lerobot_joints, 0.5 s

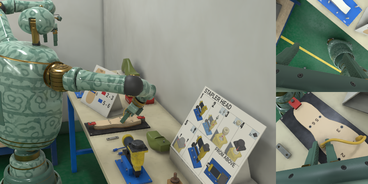R joints 104 61 -116 101 -77 78 59, 420 -252 49, -30 49 -82, 84 54 1, 18. L joints 11 131 6 103 163 -103 46, 404 427 332, 0 0 -100, 0 -100 0, 110. Torso joints 260. Base. Camera -711 -1640 861, 62 70 -35, 75 -66 1
{"right_j1.pos": 103.9, "right_j2.pos": 61.1, "right_j3.pos": -116.1, "right_j4.pos": 100.9, "right_j5.pos": -76.7, "right_j6.pos": 78.4, "right_j7.pos": 59.3, "right_grip.pos": 16, "left_j1.pos": 10.7, "left_j2.pos": 131.4, "left_j3.pos": 5.5, "left_j4.pos": 103.4, "left_j5.pos": 163.3, "left_j6.pos": -102.7, "left_j7.pos": 45.7, "left_grip.pos": 100, "t1.pos": 260.2, "forward.pos": 0.0, "left.pos": 0.0, "turn_left.pos": 0.0}

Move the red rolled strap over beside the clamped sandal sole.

{"right_j1.pos": 106.8, "right_j2.pos": 61.7, "right_j3.pos": -115.7, "right_j4.pos": 99.6, "right_j5.pos": -76.9, "right_j6.pos": 83.6, "right_j7.pos": 57.3, "right_grip.pos": 16, "left_j1.pos": 10.7, "left_j2.pos": 131.3, "left_j3.pos": 5.5, "left_j4.pos": 103.4, "left_j5.pos": 163.3, "left_j6.pos": -102.7, "left_j7.pos": 45.7, "left_grip.pos": 100, "t1.pos": 260.2, "forward.pos": 0.0, "left.pos": -0.1, "turn_left.pos": 0.0}
